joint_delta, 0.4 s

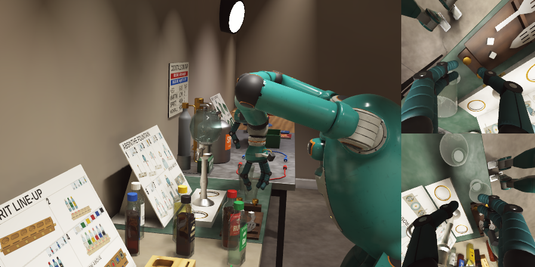R joints 116 62 -75 114 108 -90 -86, 417 -110 215, -1 0 -100, -97 26 1, 35, tips 0 -26 145, 12 26 147, -12 25 146. L joints 124 42 -99 118 -80 65 142, 363 12 98, 0 -1 -100, 70 71 -1, 35, tips 0 26 145, 12 -26 147, -12 -26 147. Torso joints 436. Base. Camera 252 1646 555, 18 -97 -17, -98 -19 3

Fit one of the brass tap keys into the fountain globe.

R500500500500500500500501t500500500i500500500m500501500 L481487485498470485518501t500500500i500500500m500500500 B500500500
